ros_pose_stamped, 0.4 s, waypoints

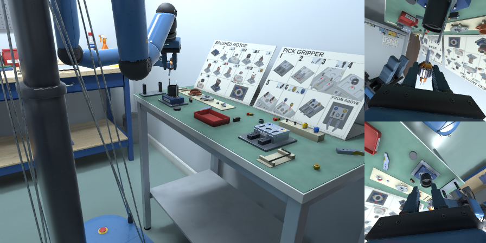R 401 -13 186, 24 20 -95, -64 77 0, 32. L 456 55 177, 34 -93 -16, 93 36 -10, 36. Base. Camera -353 -926 380, 63 69 -36, 74 -67 1
right_pose: {position: {x: 0.4013, y: -0.0130, z: 0.1855}, orientation: {x: -0.337, y: 0.928, z: 0.053, w: 0.147}}
right_gripper: {position: 0.0316}
left_pose: {position: {x: 0.4556, y: 0.0546, z: 0.1767}, orientation: {x: 0.404, y: 0.647, z: -0.398, w: 0.509}}
left_gripper: {position: 0.0363}
base: {forward: 0.0000, left: 0.0000, turn_left: 0.000}

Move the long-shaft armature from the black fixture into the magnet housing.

right_pose: {position: {x: 0.4012, y: -0.0135, z: 0.1854}, orientation: {x: -0.338, y: 0.928, z: 0.052, w: 0.145}}
left_pose: {position: {x: 0.4530, y: 0.0367, z: 0.1445}, orientation: {x: 0.404, y: 0.581, z: -0.405, w: 0.579}}
left_gripper: {position: 0.0275}
base: {forward: -0.0001, left: -0.0001, turn_left: 0.000}
